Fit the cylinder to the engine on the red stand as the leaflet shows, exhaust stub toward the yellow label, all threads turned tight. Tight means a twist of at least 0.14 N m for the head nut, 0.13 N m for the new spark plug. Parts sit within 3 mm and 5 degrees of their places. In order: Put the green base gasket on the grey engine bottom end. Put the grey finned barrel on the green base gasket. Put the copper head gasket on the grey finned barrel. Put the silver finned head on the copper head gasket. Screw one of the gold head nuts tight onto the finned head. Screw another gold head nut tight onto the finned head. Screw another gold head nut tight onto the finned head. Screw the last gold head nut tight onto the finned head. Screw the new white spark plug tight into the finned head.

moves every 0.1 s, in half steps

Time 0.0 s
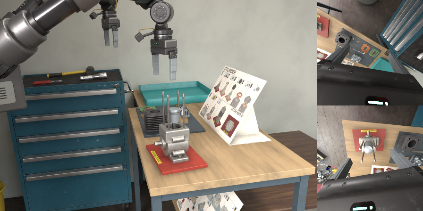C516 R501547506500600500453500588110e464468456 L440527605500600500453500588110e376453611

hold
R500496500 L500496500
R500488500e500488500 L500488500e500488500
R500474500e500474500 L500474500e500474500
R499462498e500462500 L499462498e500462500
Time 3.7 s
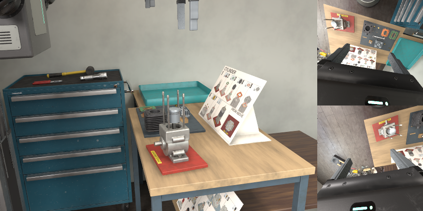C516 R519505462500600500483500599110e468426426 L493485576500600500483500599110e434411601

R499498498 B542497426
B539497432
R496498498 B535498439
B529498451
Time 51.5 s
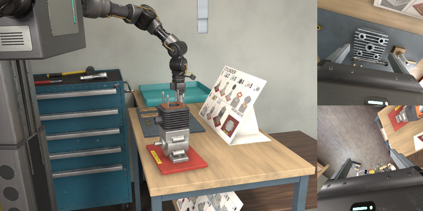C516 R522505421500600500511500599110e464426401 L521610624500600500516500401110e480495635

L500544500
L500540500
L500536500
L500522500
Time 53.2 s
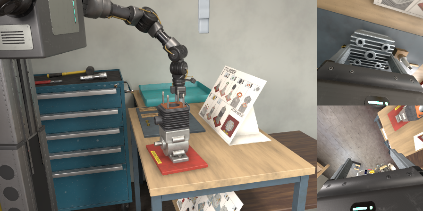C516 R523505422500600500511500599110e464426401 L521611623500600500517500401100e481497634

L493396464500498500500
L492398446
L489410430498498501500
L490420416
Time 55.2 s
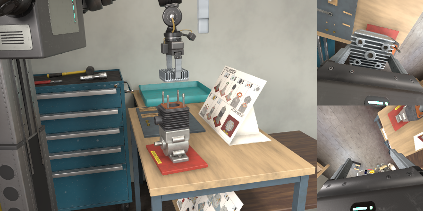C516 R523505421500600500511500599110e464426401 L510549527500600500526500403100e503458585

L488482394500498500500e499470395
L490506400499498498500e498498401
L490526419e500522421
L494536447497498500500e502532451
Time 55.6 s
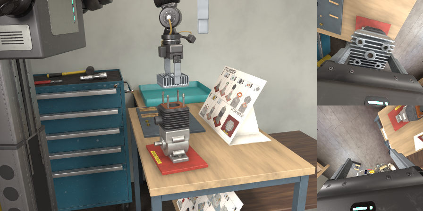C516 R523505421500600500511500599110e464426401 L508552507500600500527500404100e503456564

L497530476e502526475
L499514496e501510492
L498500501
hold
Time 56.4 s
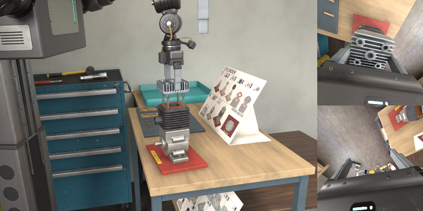C516 R523505421500600500511500599110e464426401 L508556506500600499527499404100e503460561

L500514503
L498512501
L498510501
L500508500
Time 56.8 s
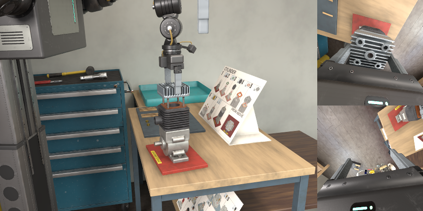C516 R523505421500600500511500599110e464426401 L508560506500600499527499404100e504463561

hold
L497500500
hold
hold
hold
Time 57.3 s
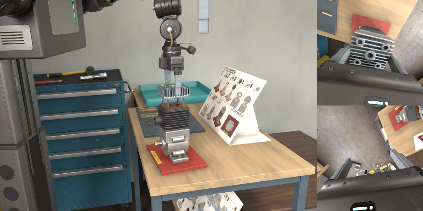C516 R523505421500600500511500599110e464426401 L508561506500600499527499404100e504463561

hold
L500514500
L500532500
L498538501
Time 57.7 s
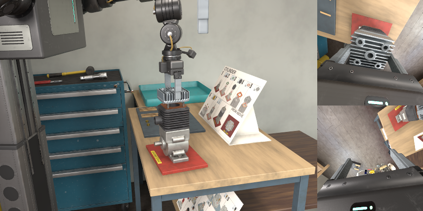C516 R523505421500600500511500599110e464426401 L508564506500600499527499404100e504466560

L500528500500500500500
L498520501
L498514501
hold
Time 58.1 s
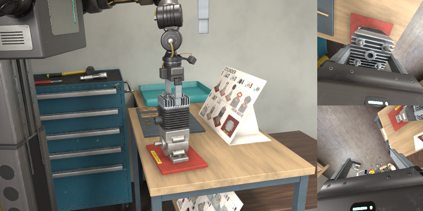C516 R523505421500600500511500599110e464426401 L508570506500600500527500404100e504470560

L499500498
hold
hold
L500504500500500500510
hold
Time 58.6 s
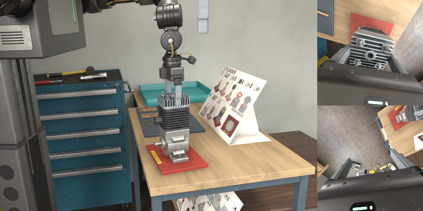C516 R522505421500600500511500599110e464426401 L508570506500600500527500404101e504470559

hold
L500502500
L500486500
L500462500
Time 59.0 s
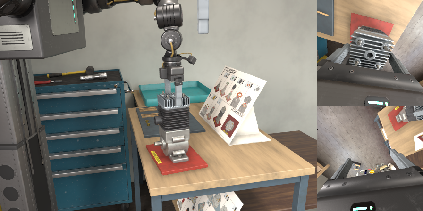C516 R523505421500600500511500599110e464426401 L508568506500600500527500404110e504470559

L497436508502496499500
L491418521502490499500
L483422544500482500500e496440551
L475442575501476502500e498452576
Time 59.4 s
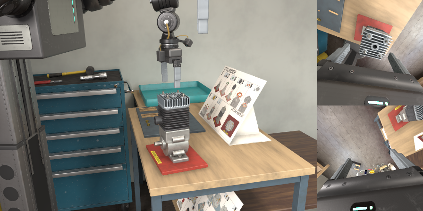C516 R522505421500600500511500599110e464426401 L507555510501600500534500406110e504459565

L468476600501472502500e499478596
L466508607500472503500e499504602
L464532605498472501500
L466548598501472502500
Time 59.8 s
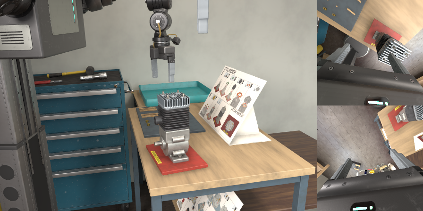C516 R523505422500600500511500599110e464426401 L499556533500600499554499416110e503459586

L468558591501472502500
L470564587501472502500
L470568584500472500500
L472572583500472500500
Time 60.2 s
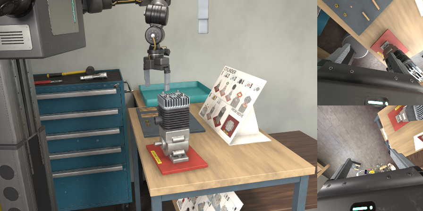C516 R523505421500600500511500599110e464426401 L493569551500600500570500429110e501470603

L473576582500472500500e477554571
L473578582502472499500e471556570
L473578579502470499500e465558570
L472578577500470500500
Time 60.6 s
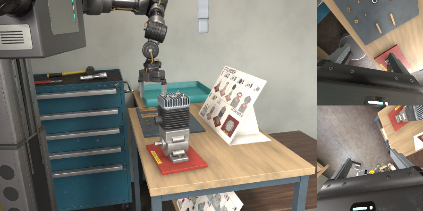C516 R523505421500600500511500599110e464426401 L487586568500600500583500445110e495482617

L472582575500472500500
L474580573500472500500
L475582569500472500500
L480582562500474500500e441562554
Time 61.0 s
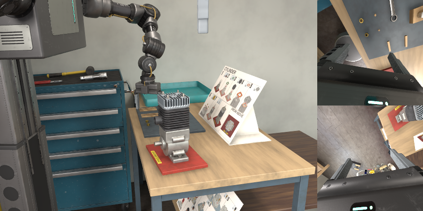C516 R523505421500600500511500599110e464426401 L482603583499600500593501463110e484494631

L484574548500478500500e451556538
L488562532500482500500e469540519
L495540512500490497500
hold
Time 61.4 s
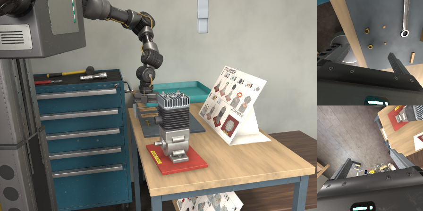C516 R523505421500600500511500599110e464426401 L480614588500600500596500473110e477503635

hold
hold
L500500500
L501504502500502500460
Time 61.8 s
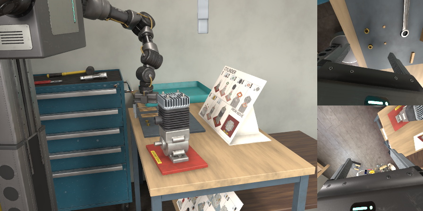C516 R523505421500600500511500599110e464426401 L480614588500600500596500473110e477503635

L500508500498504501460
L500512500498508501460
L502514499500508500460
L502516499500506500460
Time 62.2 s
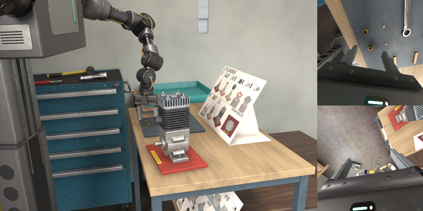C516 R523505421500600500511500599110e464426401 L480617588500600500595500468070e477504635

L500520500500504500460
L498524501500502500460
L500528500500502500474
L500522500
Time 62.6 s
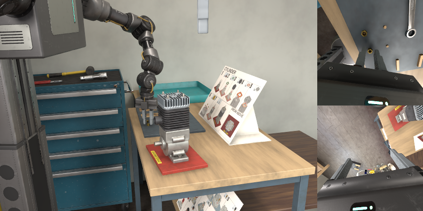C516 R523505421500600500511500599110e464426401 L480622588499600500594501466023e477508633

L499512498
hold
hold
hold
L501500502500500500496
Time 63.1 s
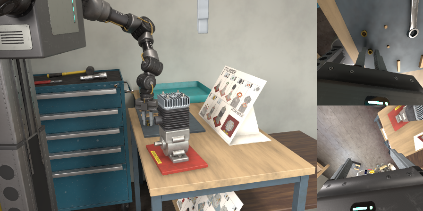C516 R523505421500600500511500599110e464426401 L480623588499600500594500466023e477509633

hold
hold
L499498498500500500496
hold
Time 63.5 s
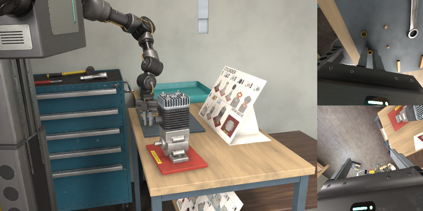C516 R523505421500600500511500599110e464426401 L480623588499600500594501466015e477509633

L500500500500500500496
hold
L500500500500500500497
hold
L500500500500500500497
L500486500500498500500
L500464497500496500500
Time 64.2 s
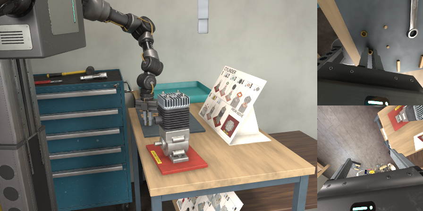C516 R523505421500600500511500599110e464426401 L480622588499600500594501466012e477508633

L505438485500488500500
L515422466500480500500e526458490
L525414446500472500500e540456473
L529416433500468500500e548458458
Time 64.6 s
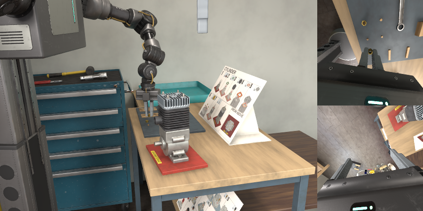C516 R522505422500600500511500599110e464426401 L483607582500600499598500479012e481500632

L531420423500468500500
L532422421501468502500
L534424420501468502500
L532426421501468502500
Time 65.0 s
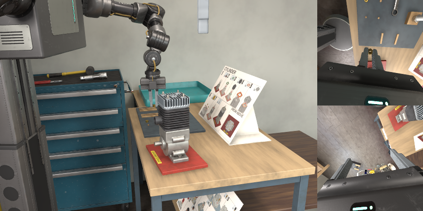C516 R523505421500600500511500599110e464426401 L490590566500600500600500502012e492492620

L531426420500468500500
L533424419500468500500e539448426
L534426417500468500500e537432423
L537428418501468502500e533424416
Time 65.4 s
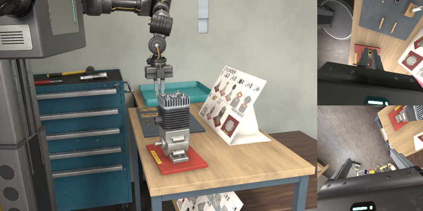C516 R523505421500600500511500599110e464426401 L497575550500600499597500525012e500481605

L536430416501468502500e525430420
L534432417500470500500e516432417
L537432415500470500500e510432414
L537436412500468500500e506444418
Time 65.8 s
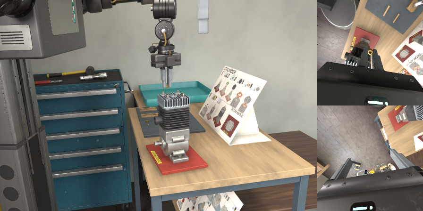C516 R523505421500600500511500599110e464426401 L504562534500600500590500544012e504466587

L538446409498468501500e500450415
L541454404497468500500e495454406
L541474404499470498500e494476402
L539502408500472500500
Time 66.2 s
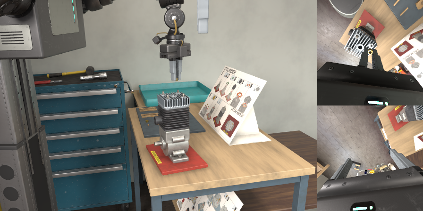C516 R523505421500600500511500599110e464426401 L513551513500600500576500565012e503458568

L532526424500474500500
L522540452499480498500
L510536478499488498500
hold
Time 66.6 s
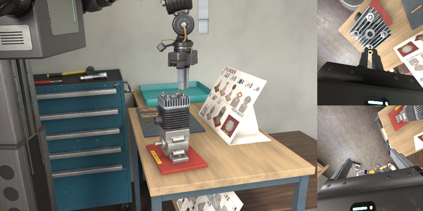C516 R523505421500600500511500599110e464426401 L518558501499600500566501576012e503464556

hold
L498500501
hold
L500502500500496500500
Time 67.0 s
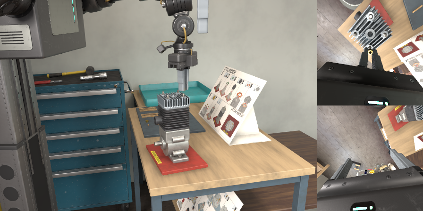C516 R522505421500600500511500599110e464426401 L518558501500600499565501576012e503465556

L500502500500486500500
L500504500502476499500
L500506500502470499500
L498506501500468500500
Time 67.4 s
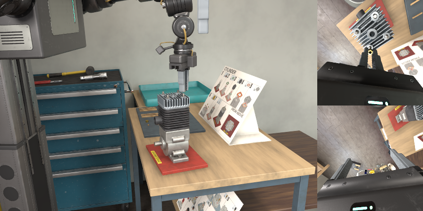C516 R523505421500600500511500599110e464426401 L518559501500600500554500584012e503467555

L499506498500472500500
L500508500500480500500
L500512500
L500514500
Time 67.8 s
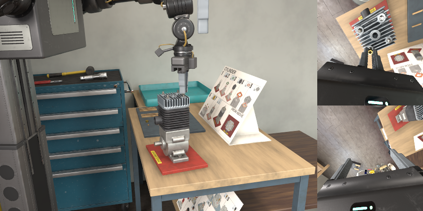C516 R523505421500600500511500599110e464426401 L518560501500600500540500591012e503469556

L500514500
L500510500500522500500e498494491
L499508498500564500500
L499508498502596499500
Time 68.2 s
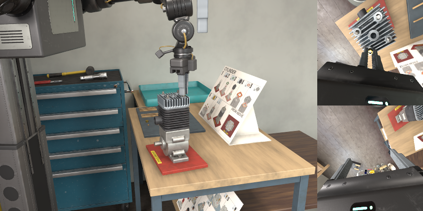C516 R522505422500600500511500599110e464426401 L518562501500600500550500587012e503468555

L499506498501608502500
L499506498501610502500e494476487
L499506498500610500500
L499506498500610500500e491470484
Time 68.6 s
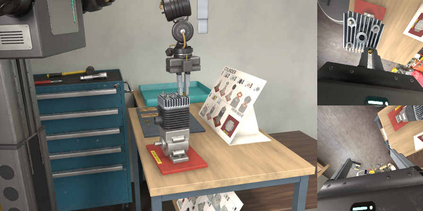C516 R522505421500600500511500599110e464426401 L518562501500600500598500520012e502463553

L499506498500610500500
L499506498500608500500
L499506498500608500500e495490488
L499506498501610502500
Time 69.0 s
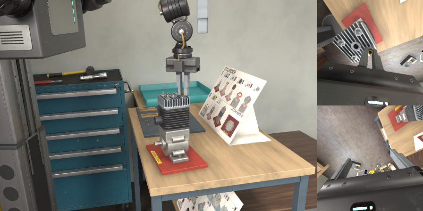C516 R522505421500600500511500599110e464426401 L517562501500600500584500446012e501458550

L500506500500612500500e500502497
L500506500500610500500e501504502
L500506500500610500500e503508503
L500506500500610500500e501506502
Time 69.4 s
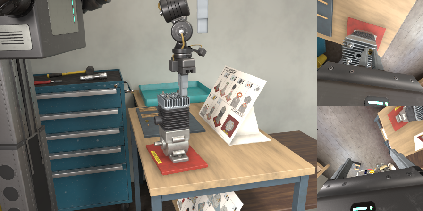C516 R522505421500600500511500599110e464426401 L517562501500600500522500402012e500457550

L500506500500608500500e500500500
L500506500500608500500e501504502
L500506500500610500500e503508503
L500506500500610500500
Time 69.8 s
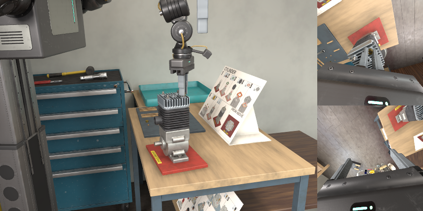C516 R522505421500600500511500599110e464426401 L517562501500600500448500415012e501458550

L500506500500610500500e500504497
L500504500501610502500e500504497
L500504500501610502500e502508499
L500504500500610500500e501504502
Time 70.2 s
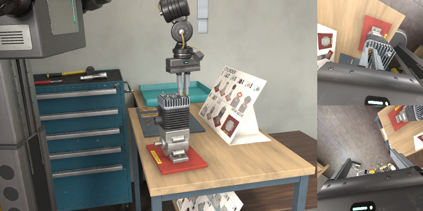C516 R522505421500600500511500599110e464426401 L517562501500600500406500466012e500457550

L500504500500608500500e500504497
L502504499500610500500e500504497
L502504499501608502500e500502500
L502504499501610502500e500502500
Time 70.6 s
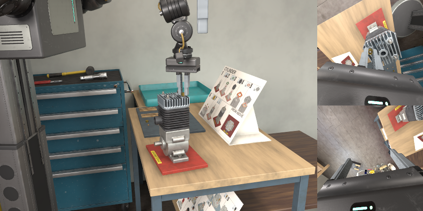C516 R522505421500600500511500599110e464426401 L518562501501600500413500550012e500457550

L502504499500610500500
L500504500500586500500
L500504500500546500500
hold
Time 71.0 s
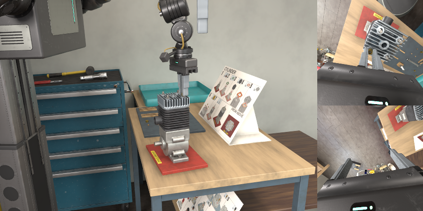C516 R522505421500600500511500599110e464426401 L518563501501600500453500588012e500456548

hold
hold
L500504500501500502511
hold
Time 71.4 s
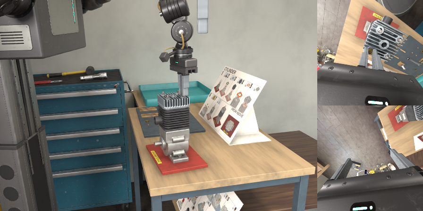C516 R522505421500600500511500599110e464426401 L518563501500600501455500590012e500455548

hold
hold
L500500500499476498500
L499498498499434498500
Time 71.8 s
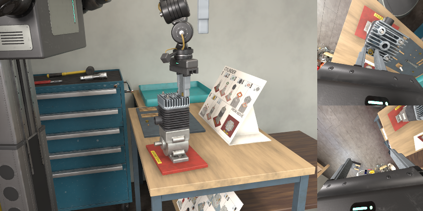C516 R523505421500600500511500599110e464426401 L518563501501600500445500584023e500456548

L498498501500400500500
L498498501500390500500
L500498500500388500500
L500500500500388500500
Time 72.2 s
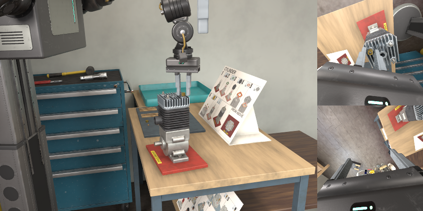C516 R523505421500600500511500599110e464426401 L518563501500600501402500521023e502462552

L500500500500388500500
L500500500499388498500
L498500501499388498500
L498500501500386500500
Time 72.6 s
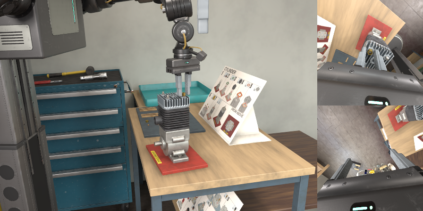C516 R523505421500600500511500599110e464426401 L518563501500600500417500444023e503468555

L500500500500388500500e501512502
L500500500500388500500e500502500
L499500498500388500500e499494496
L497500500500388500500
